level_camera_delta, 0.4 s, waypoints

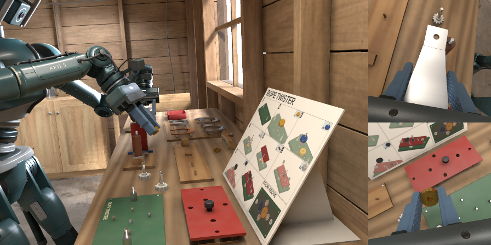R -88 172 804, 60 79 -12, -20 0 -98, 25. L -156 227 1224, 5 81 -58, -100 0 -9, 51. Base. Camera 381, -1 20 98, 100 6 0

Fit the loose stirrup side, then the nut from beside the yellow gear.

R500500500500500500475 L484502493500500501490 B500500500
